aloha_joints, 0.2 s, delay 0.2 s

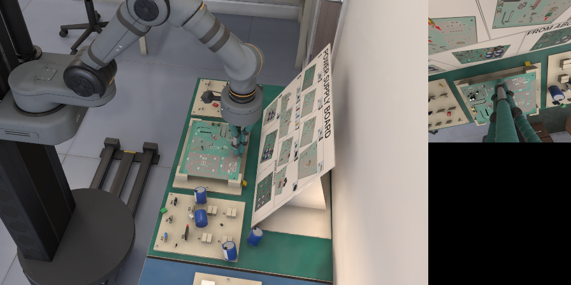R joints 2 2 32 100 -12 57 -51, 593 -18 848, -1 4 -100, 50 -87 -4, 2. Torso joints 670. Base. Camera 655 -861 1775, -10 67 -73, 99 15 0
[0.035, 0.027, 0.558, 1.746, -0.213, 0.990, -0.884, 0.02, 0.670, 0.000, 0.000, 0.000]

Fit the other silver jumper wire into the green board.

[0.030, 0.030, 0.558, 1.765, -0.212, 0.956, -0.866, 0.00, 0.670, 0.000, 0.000, 0.000]
